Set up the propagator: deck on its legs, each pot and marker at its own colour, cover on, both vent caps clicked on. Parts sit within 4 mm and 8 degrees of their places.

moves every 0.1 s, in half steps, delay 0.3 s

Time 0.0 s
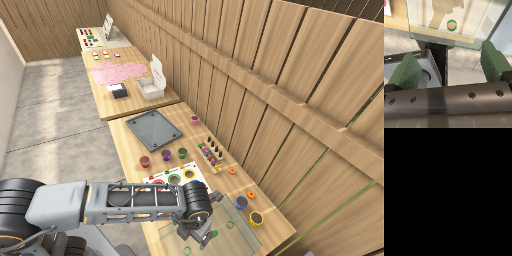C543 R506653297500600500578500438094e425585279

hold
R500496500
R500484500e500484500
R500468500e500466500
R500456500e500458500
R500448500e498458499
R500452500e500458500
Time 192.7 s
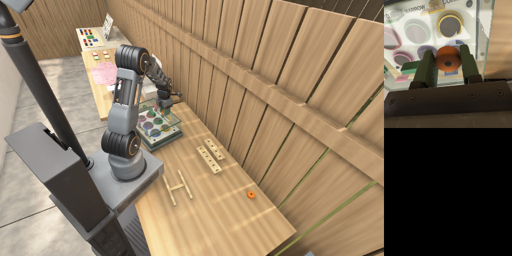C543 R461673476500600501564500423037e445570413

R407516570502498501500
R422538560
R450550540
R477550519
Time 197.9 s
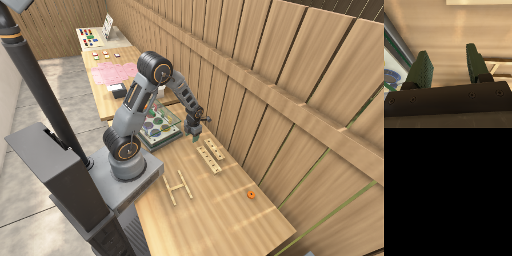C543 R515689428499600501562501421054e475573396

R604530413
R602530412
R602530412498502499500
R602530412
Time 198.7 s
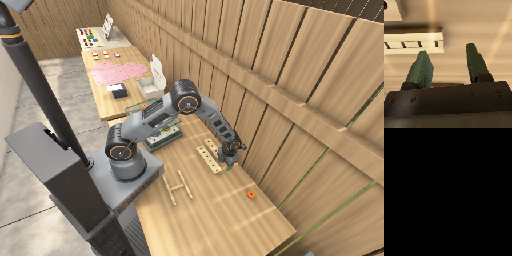C543 R559701390500600501560501420054e502593379

R588528424
R566522444
R541514466501502498500
R518506485
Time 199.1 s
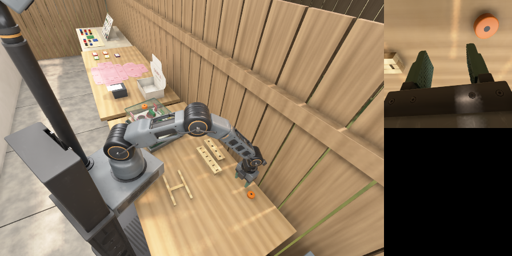C543 R581707372500600500560500420054e512613370

hold
R500500500498500499500
hold
hold
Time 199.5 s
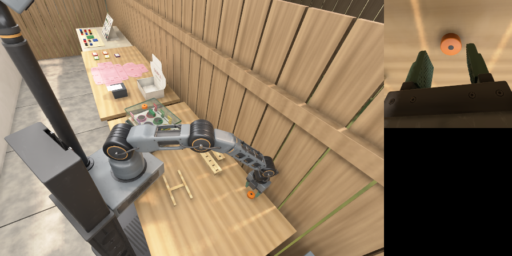C543 R589710366500600501559501419054e514620368

R500512500
R499526497
R497534493
R497536493
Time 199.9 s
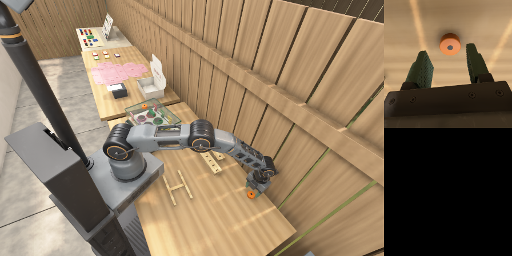C543 R589710366500600500559500419054e514621368

R499534497
R500530500
R500516500
hold
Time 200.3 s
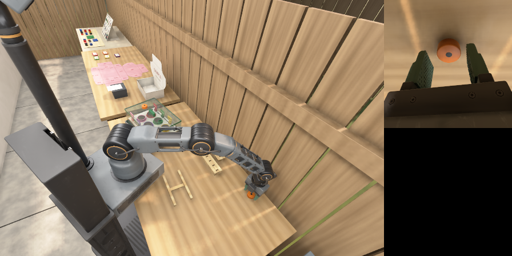C543 R588717365500600500559500419054e515626367

hold
R500500500500500500460
R500500500500500500460
R500500500500500500460
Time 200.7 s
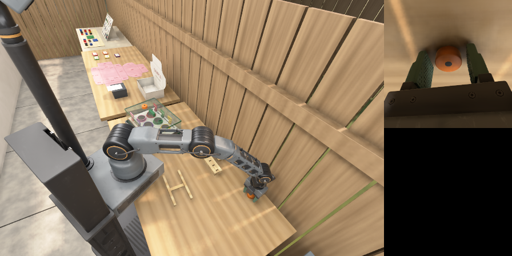C543 R588720365500600500559500419054e515628367

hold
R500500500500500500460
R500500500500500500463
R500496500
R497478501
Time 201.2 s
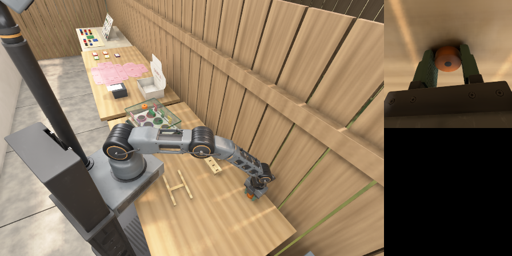C543 R588720365500600500559500419037e515628367

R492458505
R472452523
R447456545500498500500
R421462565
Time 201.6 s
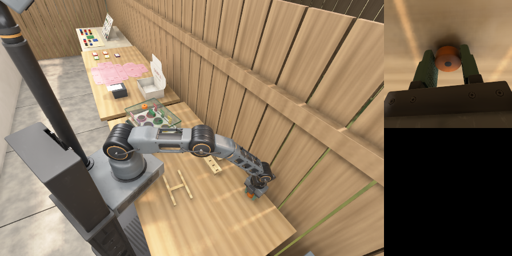C543 R588716365501600500559500419037e514623368

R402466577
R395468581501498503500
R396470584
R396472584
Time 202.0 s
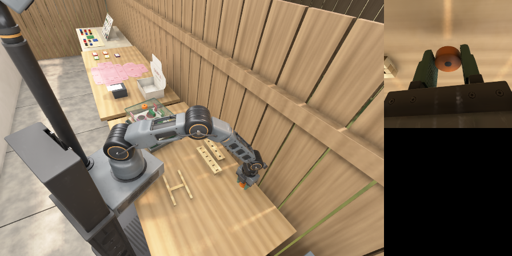C543 R571707378501600500560499420037e507602374

R396472584500498500500
R396472584
R396472584501498503500
R396472584501498503500
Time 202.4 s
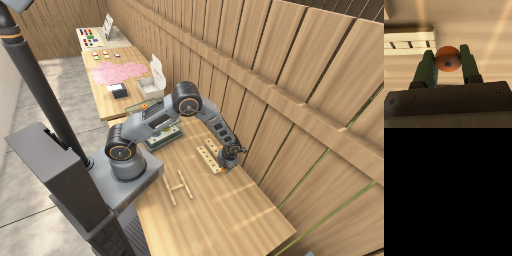C543 R548701395501600500561499421037e495585384

R396472584
R396472584502498501500
R397472585
R397472585502498501500
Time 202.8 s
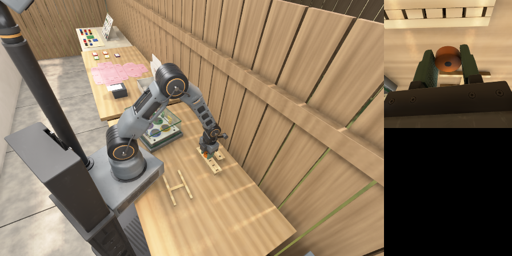C543 R525695413501600500562499421037e481575392

R396472587
R396472587499498502500
R396472587
R396472584501498503500
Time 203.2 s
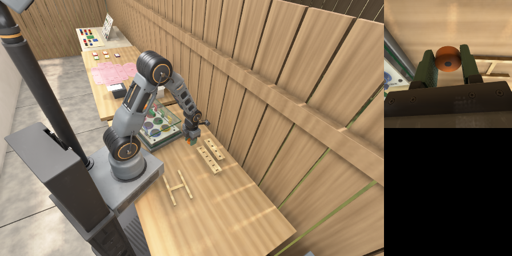C543 R502688431501600501563500422037e466569398

R396472584502498501500
R397474585502498501500
R404482582501498503500
R424496564501498503500
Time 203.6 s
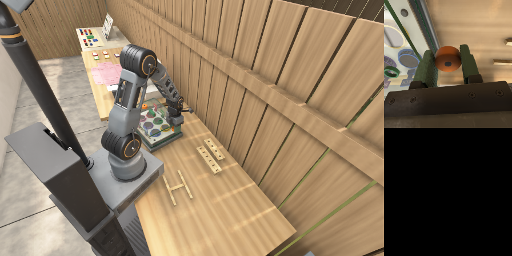C543 R478682449501600500564500423037e453566402

R448508543
R476508525
hold
hold
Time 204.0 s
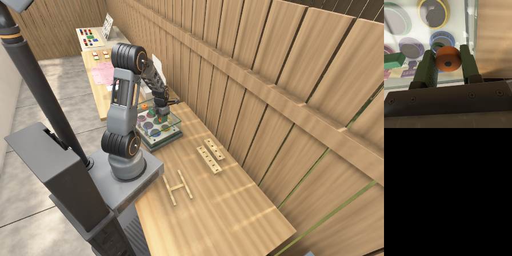C543 R461681462500600500565500424037e447567407

R500498500
R499500502
R500510500
R502520501
R502522501
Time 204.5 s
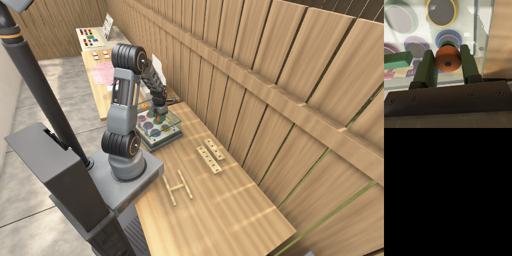C543 R460681463500600501565501424037e446568408

R500520500
R501520498
R500520500
R500514500
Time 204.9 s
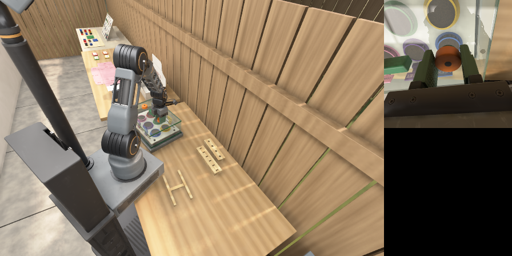C543 R460685463500600500565501424037e447570411

hold
R500508500
R500506500
R500502500
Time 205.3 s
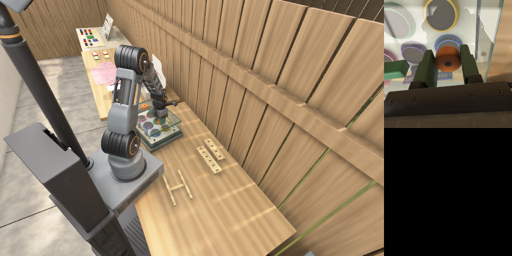C543 R460687463500600501565501424037e447570412

R500498500
hold
hold
R500498500500500500515
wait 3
